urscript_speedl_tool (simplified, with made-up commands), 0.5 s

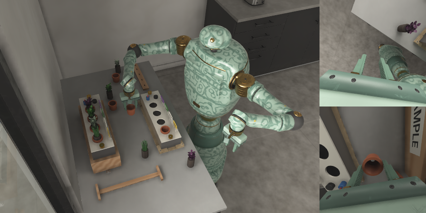R -179 1314 1248, -1 100 0, -94 0 -33, 56. L 361 1196 865, 1 100 0, -60 0 80, 38. Base. Camera 1438, 0 72 69, 100 0 0

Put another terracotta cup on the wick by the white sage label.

right: speedl(in_tool([0.150, -0.155, -0.076, 0.00, 0.00, 0.00]), a=5)
right: rq_move(148)
left: speedl(in_tool([0.000, 0.000, 0.000, 0.00, 0.00, 0.00]), a=5)
left: rq_move(168)
set_base([0.000, 0.000, 0.000])
